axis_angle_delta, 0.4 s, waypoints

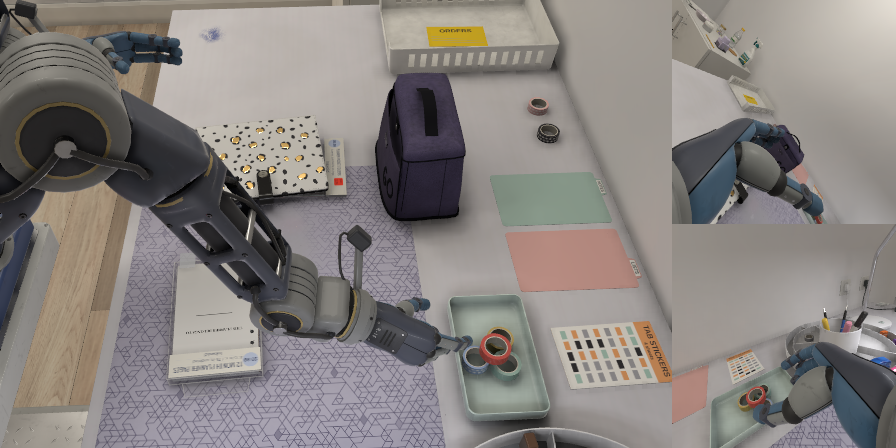R 833 23 141, 64 51 -57, 62 -79 0, 39, tips 13 4 105, 13 74 105, 5 37 62, -8 34 55. L 449 394 290, 82 -57 11, -58 -79 20, 81, tips 13 10 103, 18 -89 104, 3 -89 105, -11 -90 102. Camera 682 -441 862, 3 66 -75, 100 -4 0

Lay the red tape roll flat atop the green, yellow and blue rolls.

done
